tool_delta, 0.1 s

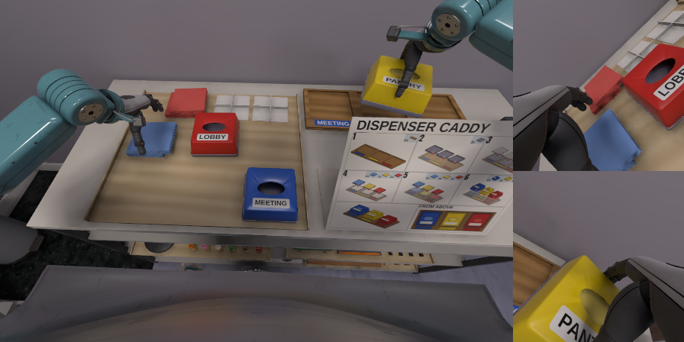R 368 338 480, 9 100 1, 41 -4 91, 96, tips 14 -23 117, 21 115 119, 5 115 120. L -282 435 385, 0 100 0, -4 0 -100, 96, tips 15 28 113, 21 -121 114, 4 -122 115. Base. Camera 566, 0 86 51, 100 0 0

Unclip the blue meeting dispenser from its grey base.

R449519502500500506500t500511504i499489504m500495501 L500500500t500500500m500500500 B500500500
